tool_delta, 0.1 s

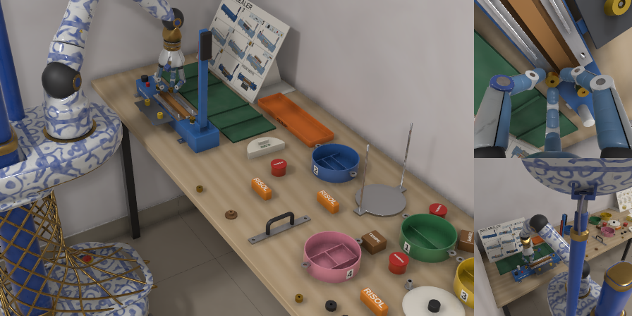R -235 1171 2082, -8 100 -5, -82 -4 57, 24, tips 0 -20 147, 18 9 146, -17 9 146. Base. Camera 1245, 0 58 82, 100 0 0

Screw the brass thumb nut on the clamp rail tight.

R500500500500500500495t500504500i497498500m503498500 B500500500
